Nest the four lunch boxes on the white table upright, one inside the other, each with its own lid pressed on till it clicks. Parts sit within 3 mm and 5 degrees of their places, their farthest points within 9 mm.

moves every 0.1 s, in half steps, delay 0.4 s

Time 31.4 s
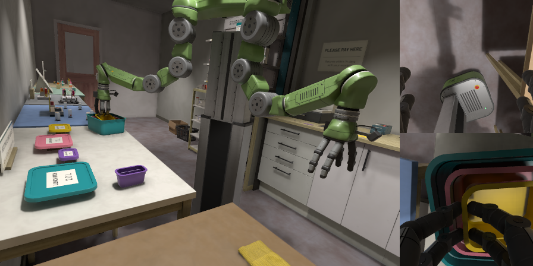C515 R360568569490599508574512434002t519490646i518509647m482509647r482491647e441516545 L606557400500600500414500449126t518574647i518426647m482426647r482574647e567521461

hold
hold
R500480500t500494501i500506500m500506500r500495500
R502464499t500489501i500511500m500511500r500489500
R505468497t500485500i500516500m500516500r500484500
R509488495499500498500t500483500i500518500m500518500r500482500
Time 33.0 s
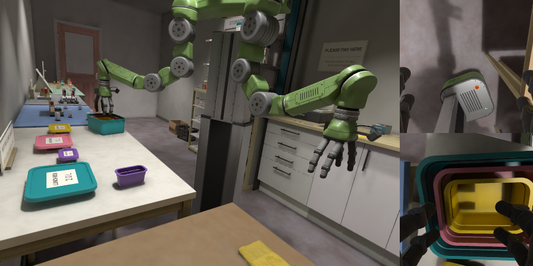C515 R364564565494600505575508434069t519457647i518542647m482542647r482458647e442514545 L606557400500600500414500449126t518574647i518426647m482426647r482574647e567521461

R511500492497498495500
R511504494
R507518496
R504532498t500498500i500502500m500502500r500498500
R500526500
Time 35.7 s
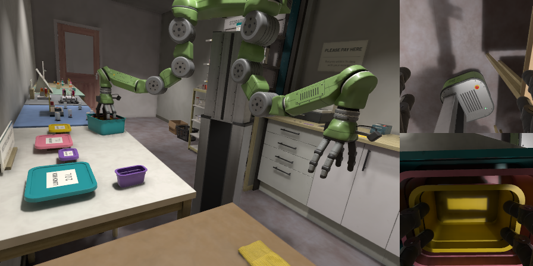C515 R370574560500600501576501435086t519449646i518551647m482551647r482450647e445518544 L606557400500600500414500449126t518574647i518426647m482426647r482574647e567521461

R506500494m500505499r500494499
R506500494i500503500
hold
hold
Rt500501501i500500499m500501500r500499500
Rt500505501i500496500m500496500r500504500
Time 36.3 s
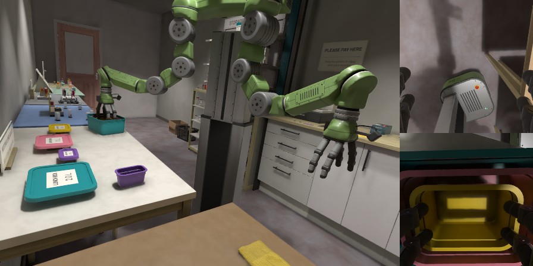C515 R371573560500600501576501435088t519448646i518552647m482551647r482448647e445518543 L606557400500600500414500449126t518574647i518426647m482426647r482574647e567521461

Rt500505500m500495500r500505500
Ri500495500r500505500
Rt500502500r500503500
Rt500505500i500488500m500488500r500512500
Rt500498500i500499500m500499500r500501500
Rt500501500i500496500m500496500r500504500
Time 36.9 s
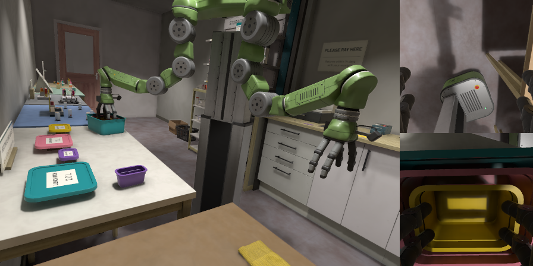C515 R371573559500600501576500435080t519453647i518549647m482548647r482452647e446518543 L606557400500600500414500449126t518574647i518426647m482426647r482574647e567521461

Rt500499500i500504500m500505500r500495500
Ri500503500
Rr500497500
hold
hold
R503474501t500501500i500499500m500499500r500501500
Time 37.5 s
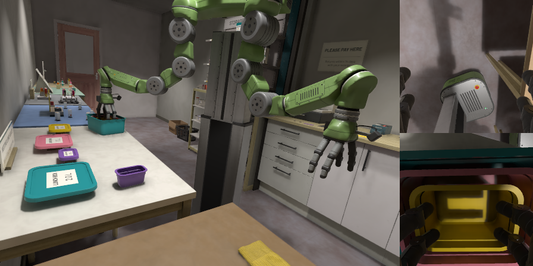C515 R371573559500600501576501435072t519454647i518543647m482543647r482457647e446518543 L606557400500600500414500449126t518574647i518426647m482426647r482574647e567521461

R502448499
R501440497
R502452492
R505472468499494498500
R508486439499488498500
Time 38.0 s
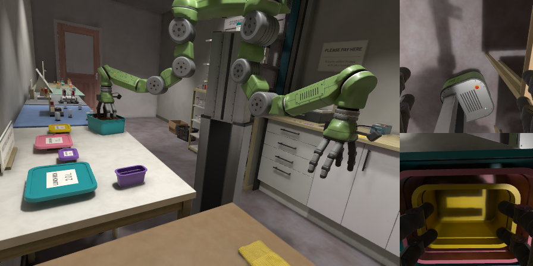C515 R371570559500600501576501435074t519455647i518545647m482546647r482455647e446517543 L606557400500600500414500449126t518574647i518426647m482426647r482574647e567521461

R512496403500476500500
R515498379500464500500e522498468
R517498366497456499500e516496466
R516498364497454499500e510496468
R518500364497454499500e504500466
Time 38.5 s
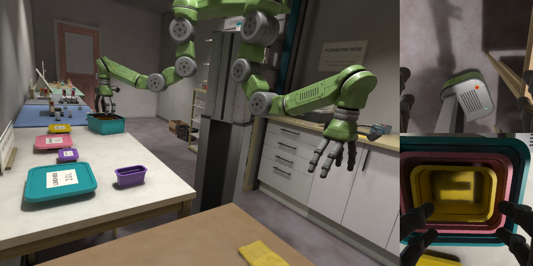C515 R372561550500600501580500440074t519455647i518545647m482545647r482455647e446514541 L606557401500600500414500449126t518574647i518426647m482426647r482574647e567521461

R518500364498454501500e497498465
R516500364498456501500e491496462
R516500364497456499500
R516498364497454499500
R515498363497454499500
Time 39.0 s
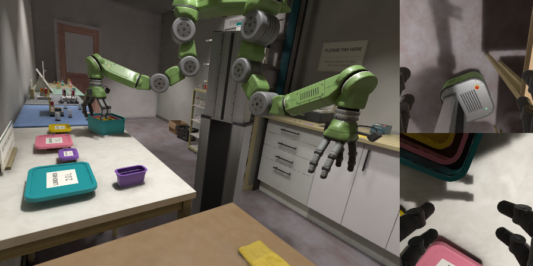C515 R376561519500600501596500471074t519455647i518545647m482545647r482455647e450514533 L606558400500600500414500449126t518574647i518426647m482426647r482574647e566520461

R517500362497454499500
R515502363498454501500
R516510364498454501500
R514520370496456500500
R514534390496462500500
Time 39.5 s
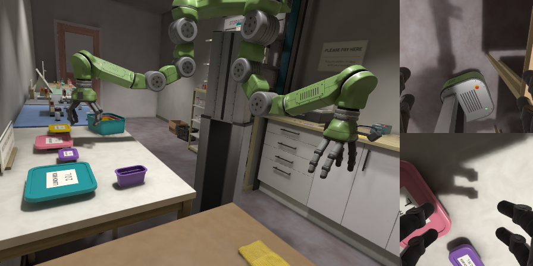C515 R380561479500600501599500515073t519455647i518545647m482545647r482455647e445511521 L606557400500600500414500449126t518574647i518426647m482426647r482574647e566520461

R509544416496470500500
R505550450498482501500
R502546474498490501500
R501530493
hold
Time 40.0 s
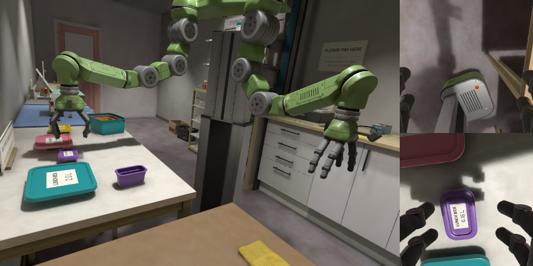C515 R384567447500600501586499551073t519455647i518545647m482545647r482455647e439507503 L606558400500600500414500449126t518574647i518426647m482426647r482574647e566520461

hold
hold
hold
hold
R497500504
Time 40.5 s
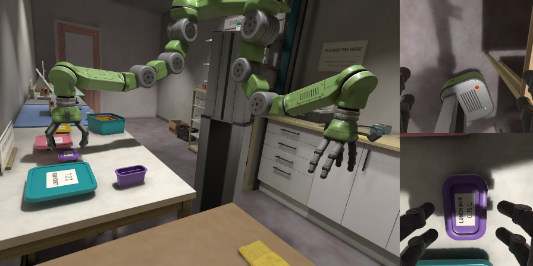C515 R385575442500600501583499556073t519455647i518545647m482545647r482455647e437507498 L606558400500600500414500449126t518574647i518426647m482426647r482574647e566520461

R497498504
hold
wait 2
R501518502
R499536503
R499538503
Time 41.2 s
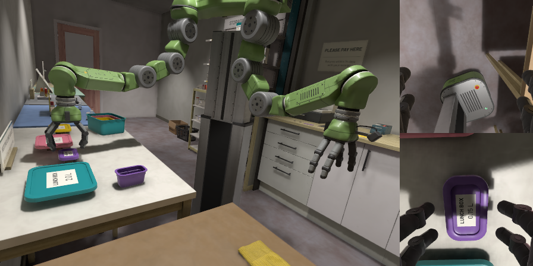C515 R384575442500600500583500556073t519455647i518545647m482545647r482455647e437507498 L606558400500600500414500449126t518574647i518426647m482426647r482574647e566520461

R499524503498500501500
R501512502
hold
hold
Rt500503500i500497500m500497500r500503500
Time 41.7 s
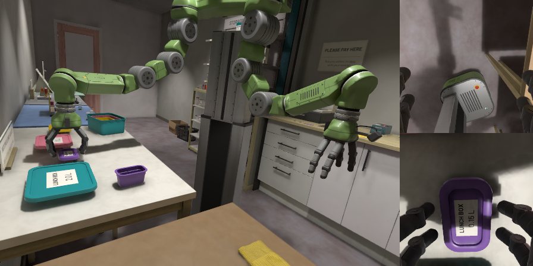C515 R384580442500600500583500556073t519455647i518545647m482545647r482455647e436508498 L606558400500600500414500449126t518574647i518426647m482426647r482574647e566520461

Rt500508500i500492500m500492500r500508500
Rt500512500i500488500m500488500r500512500
Rt500512500i500488500m500488500r500512500
Rt500501500i500499500m500499500r500501500
Rt500511498i500483497m500483497r500516497
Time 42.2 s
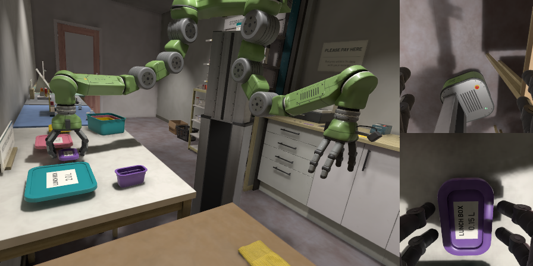C515 R384582442500600500583500556070t519457647i518543647m482544647r482456647e437508498 L606558400500600500414500449126t518574647i518426647m482426647r482574647e566520461

Rt500522494i500467491m500467491r500532491
Rt500531490i500456484m500457484r500542484
hold
Rt500529491
Rr500540486
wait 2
R507480501500508500500
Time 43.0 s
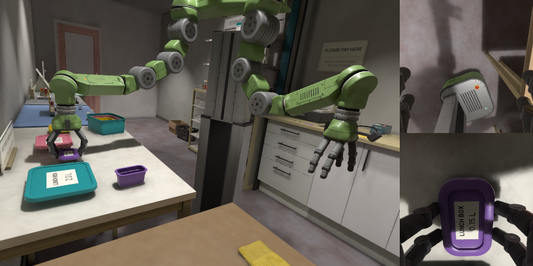C515 R384582442500600500583500556057t519464646i518538646m482537646r482464646e437508498 L606558400500600500414500449126t518574647i518426647m482426647r482574647e566520461

R519460497500516500500
R543452486500532500500
R566458476500548500500
R583468469500560500500
R589478466499562498500
R591490467501562497500
R592494464501562497500
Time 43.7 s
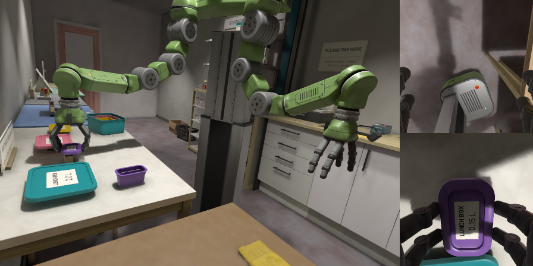C515 R390575440500600500591501542057t519464646i518538646m482537646r482464646e440509499 L606557400500600500414500449126t518574647i518426647m482426647r482574647e566520461

R592498464499562498500
R591500467499562498500
R591500467500562500500
R590498465500564500500
R592498464499564498500
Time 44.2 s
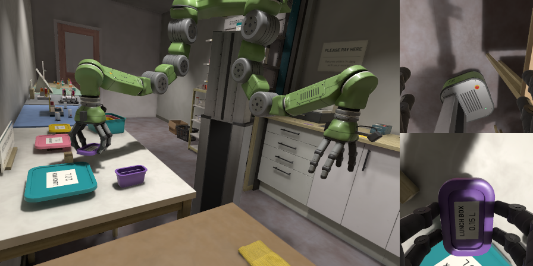C515 R411571431499600500600500493057t519464646i518538646m482537646r482464646e451512498 L606558400500600500414500449126t518574647i518426647m482426647r482574647e566520461

R589498466499560498500
R578498472499546498500
R561498479499528498500
R534500491499514498500
R511498499
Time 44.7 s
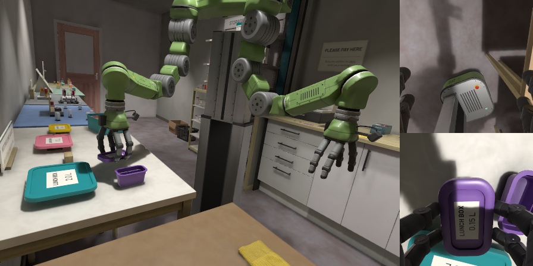C515 R435571421499600500580501441057t519464646i518538646m482537646r482464646e460515495 L606558400500600500414500449126t518574647i518426647m482426647r482574647e566520461

hold
hold
hold
R514502484
R526508468499498498500
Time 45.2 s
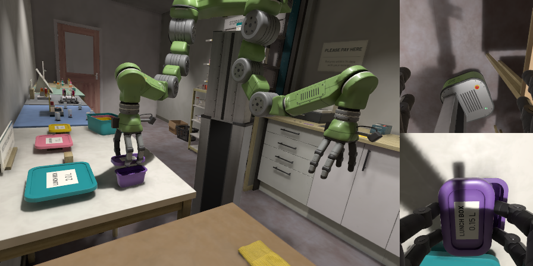C515 R448571416500600500564500423057t519464646i518538646m482537646r482464646e464515492 L606558400500600500414500449126t518574647i518426647m482426647r482574647e566520461

R525520471
R515530485
R504530495
R501522502
R501510506
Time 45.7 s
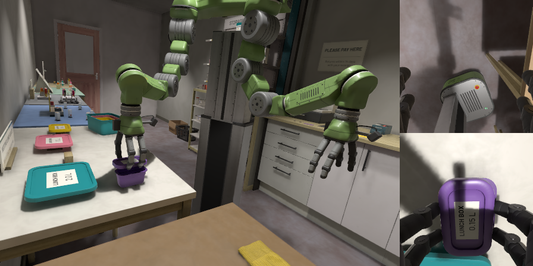C515 R451572413500600500564500423057t519464646i518538646m482537646r482464646e465513489 L606558400500600500414500449126t518574647i518426647m482426647r482574647e566520461

R504502507
R503500501
R500500496
R494500497
R492500502
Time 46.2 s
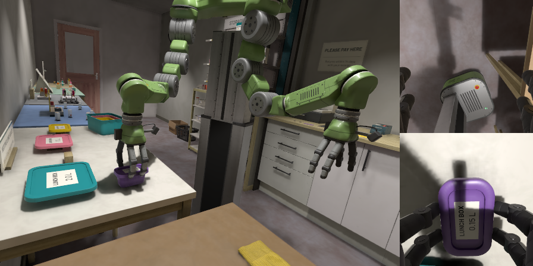C515 R453578411501600500565499424057t519464646i518538646m482537646r482464646e465513487 L606558400500600500414500449126t518574647i518426647m482426647r482574647e566520461

R493500508
R497500511
R500500509
R504500503
R504508500
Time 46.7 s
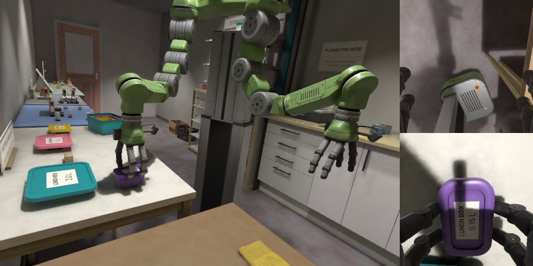C515 R452578410501600500565499424057t519464646i518538646m482537646r482464646e465513486 L606558400500600501414500449126t518574647i518426647m482426647r482574647e566520461

R503518501
R501526502
R500532504
R500534504
hold
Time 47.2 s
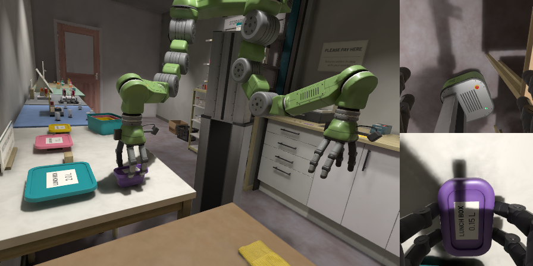C515 R453578410500600500565499424057t519464646i518537646m482537646r482464646e465513487 L606557400500600500414500449126t518574647i518426647m482426647r482574647e566520461

hold
Ri500460486m500460486
R498530505t500528492i500462488m500462488r500540487
R498514505t500526494i500466490m500466490r500536490
R498500505t500519496i500475494m500475494r500527494
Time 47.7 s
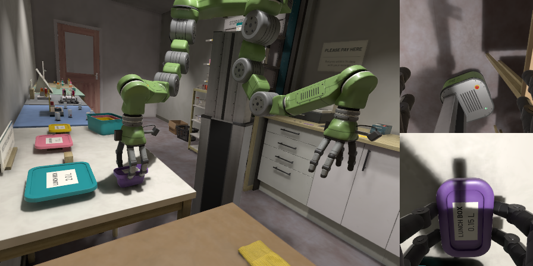C515 R453579410500600499564499424057t519463646i518536646m482536646r482463646e465513486 L607557401500600500414500449126t518574647i518426647m482426647r482574647e566520461

R498498505501500497500t500506499i500491499m500491499r500509499
R500498504t500499500i500499500m500499500r500499500
Rt500499500i500501500m500501500r500499500
Rt500498500m500501500r500499500
Rt500498500i500501500m500501500r500499500
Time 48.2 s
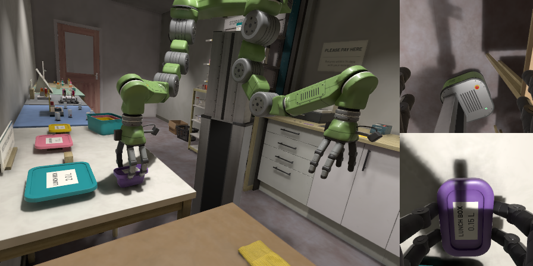C515 R453579410500600500565500424058t519463646i518537646m482536646r482463646e465513486 L606558400500600501414500449126t518574647i518426647m482426647r482574647e567520461

Rt500495500i500505500m500505500r500495500
Ri500506500m500506500r500495500
Rt500498500m500505500r500497500
Ri500502500m500502500
R501498506
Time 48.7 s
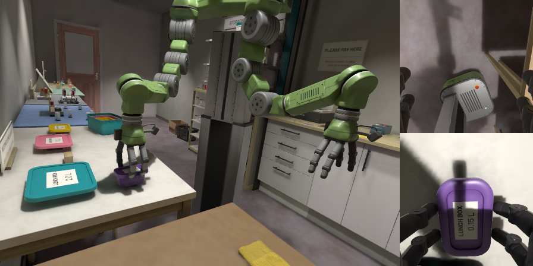C515 R453578411501600500565499424064t519459646i518539646m482539646r482460646e465513487 L606557400500600500414500449126t518574647i518426647m482426647r482574647e566520461

R511498512t500500501
R522496520502500499500
R532496526503500496500
R537498530504500495500
R536496529503502496500
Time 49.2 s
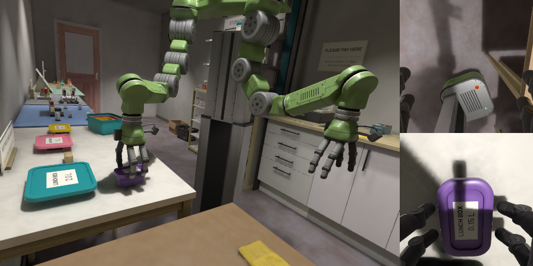C515 R453578411501600500564499424072t519456646i518544646m482544646r482456646e465513487 L606558400500600501414500449126t518574647i518426647m482426647r482574647e566520461

R529496525503502496500
R517498516
hold
hold
Rt500505500i500494501m500494501r500506501
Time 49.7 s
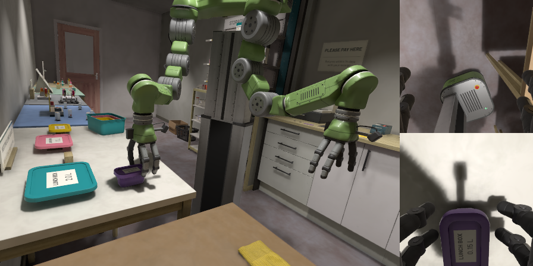C515 R461578416503600502564500423072t519456647i518544646m482544646r482456646e468516492 L606558400500600501414500449126t518574647i518426647m482426647r482574647e566520461

Rt500511500i500488501m500488501r500512501
Rt500512499i500488500m500488500r500512500
Rt500512500i500488500m500493500r500507500
Rt500501499i500497499m500494499r500506499
Rt500504499i500491498m500484497r500516497
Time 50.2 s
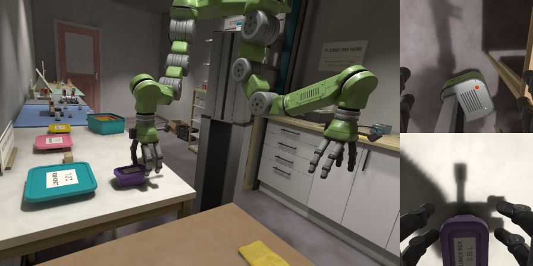C515 R463578418504600503564499423067t519459647i518541646m482541647r482459647e469517493 L606558400500600501414500449126t518574647i518426647m482426647r482574647e566520461

Rt500509497i500483495m500475494r500525494
Rt500512496i500482494m500473493r500527493
Rt500508497i500488496
Rt500502499i500496499
Ri500500501
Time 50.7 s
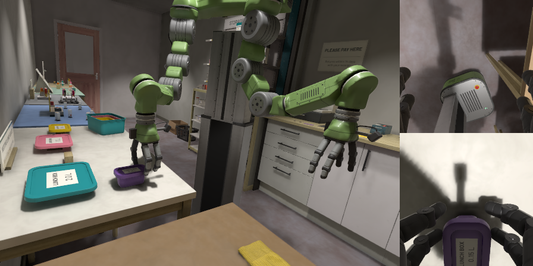C515 R463578418504600503564499423044t519469646i518529646m482538647r482462647e469517493 L606558400500600500414500449126t518574647i518426647m482426647r482574647e566520461

Ri500501501
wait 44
R498478505
R493456508500502500500
R479434516500508500500
R462424527501516502500
R443422542501524502500
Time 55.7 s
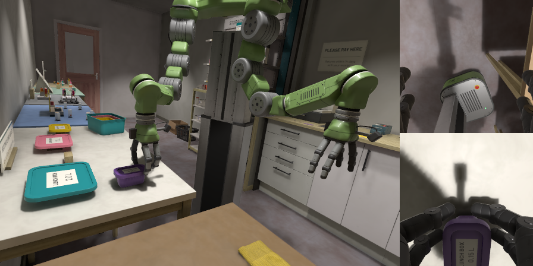C515 R463578418504600503564499423017t519480643i518513642m482537646r482463646e469517493 L606558400500600500414500449126t518574647i518426647m482426647r482574647e566520461

R424432557500528500500
R409448571500532500500
R401462582501534502500
R401474591501536502500
R402484597501536502500
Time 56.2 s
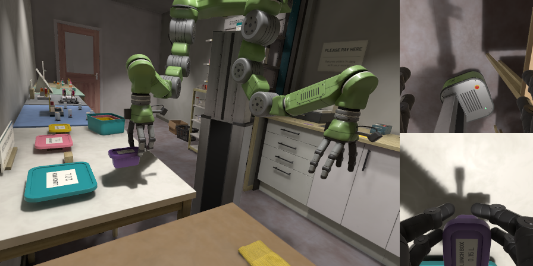C515 R456562423504600502555500417017t519480643i518513642m482537646r482463646e467515496 L606558400500600501414500449126t518574647i518426647m482426647r482574647e566520461

R404492601501534502500
R408496604503534501500
R413498610503536501500
R417500612502536504500
R422502617502534504500
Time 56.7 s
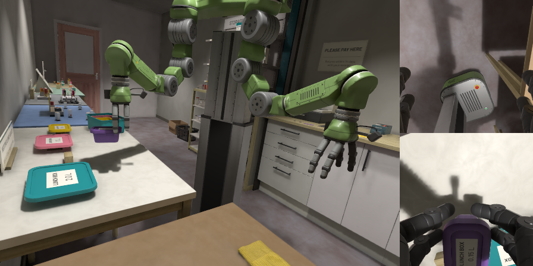C515 R432553444504600499528498404017t519480643i518513642m482537646r482463646e461515510 L606558400500600500414500449126t518574647i518426647m482426647r482574647e566520461

R427502618503534501500
R432500623503536501500
R435500625504536503500
R441502627502534504500
R445502627501534502500
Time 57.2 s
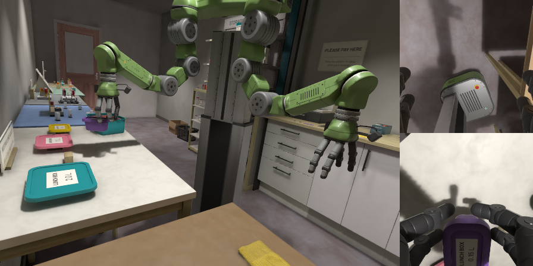C515 R412552468503600498501498400017t519480643i518513642m482537646r482463646e459516523 L606558400500600500414500449126t518574647i518426647m482426647r482574647e567520461

R449502629503536501500
R452500632503536501500
R458502634504534503500
R462502633504534503500
R466500632503532501500
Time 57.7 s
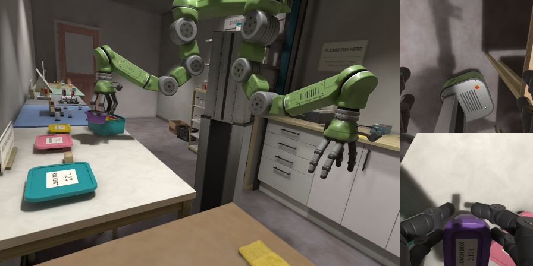C515 R394552502502600498468498405017t519480643i518513642m482537646r482463646e459516531 L606558400500600500414500449126t518574647i518426647m482426647r482574647e566520461

R471500624503528501500
R478500600503518501500
R488502570
R495500537503502501500
R499500514
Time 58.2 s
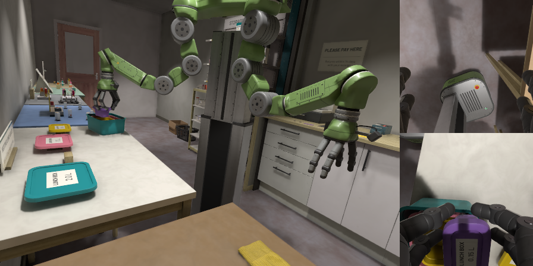C515 R383552535501600498441499419017t519480643i518513642m482537646r482463646e455516537 L606557400500600500414500449126t518574647i518426647m482426647r482574647e566520461

hold
hold
hold
hold
R504508507495496496500
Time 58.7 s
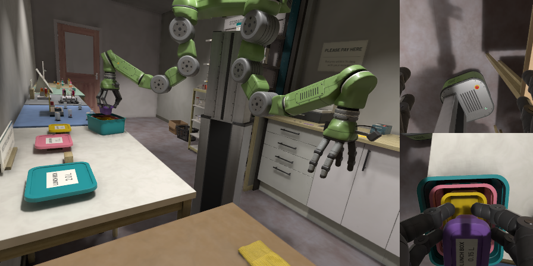C515 R379553550500600499434499425017t519480643i518513642m482537646r482463646e451515541 L606557401500600500414500449126t518574647i518426647m482426647r482574647e566520461

R505518509490494490500
R501532511483494482500e474482514
R496544509479496477500e458474518 Le500500500
R493548508477498474500
R493544508479500477500
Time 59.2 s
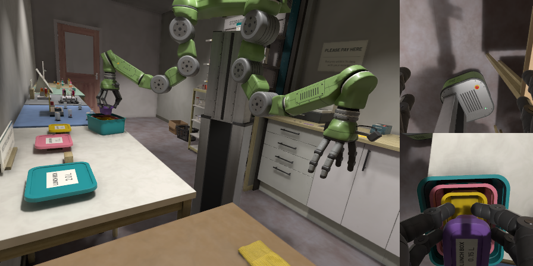C515 R380553551501600499435500424017t519480643i518513642m482537646r482463646e451515541 L606557400500600500414500449126t518574647i518426647m482426647r482574647e566520461

R493532508483500482500
R497524506489500488500
R499510503493500495500
hold
hold
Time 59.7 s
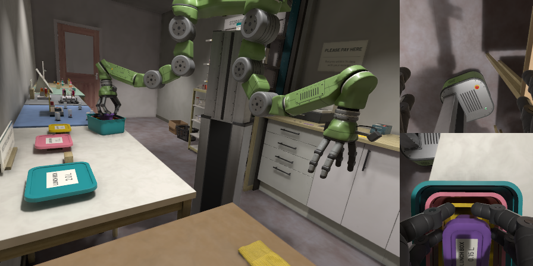C515 R379564552521596481437499422017t519480643i518513642m482537646r482463646e440510546 L606557400500600500414500449126t518574647i518426647m482426647r482574647e566520461

hold
hold
R501500502
R501502502
R502508499
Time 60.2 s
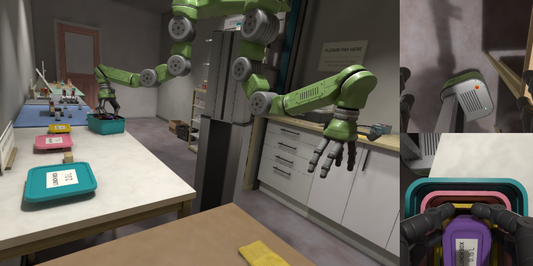C515 R379567553527593476437498422017t519480643i518513642m482537646r482463646e436509548 L606557401500600500414500449126t518574647i518426647m482426647r482574647e566520461

R504508498499500498500
R504508498
hold
R503502501
Rt500498501i500503501m500477495r500523495
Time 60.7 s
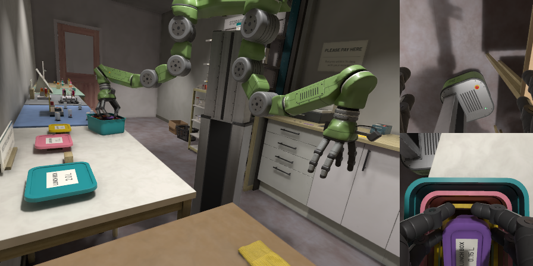C515 R379568553527593476437498422017t519480643i518513642m482537646r482463646e436510548 L606557400500600500414500449126t518574647i518426647m482426647r482574647e566520461

Rt500490502i500513503m500488498r500512498
Rt500481504i500525505m500501500r500499500
Rt500480503i500526504m500506500r500494500
Rm500506500r500494500
Ri500509500m500506500r500495500
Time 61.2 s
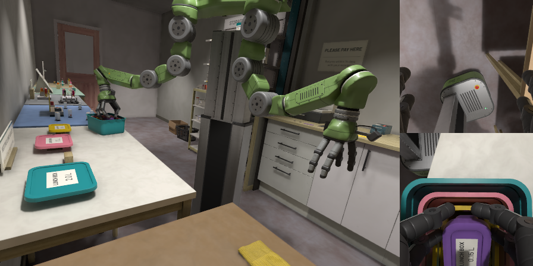C515 R379569552527593475437498422017t519480643i518513642m482537646r482463646e436511548 L606557400500600500414500449126t518574647i518426647m482426647r482574647e566520461

Rm500502500r500498500
hold
hold
hold
hold
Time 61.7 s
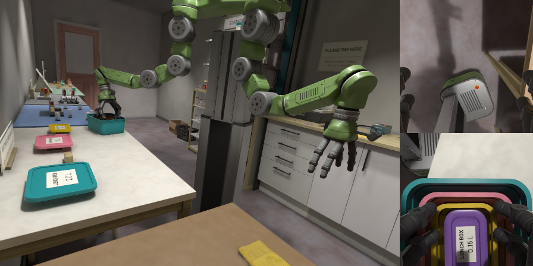C515 R379569552527593475437498422068t519457647i518542647m482543647r482458646e436511548 L606557400500600500414500449126t518574647i518426647m482426647r482574647e566520461

hold
R503500501
hold
hold
R503498501
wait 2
R497500506506502506500
R490500512512502514500
R485500515517500518500
R484502517520500521500
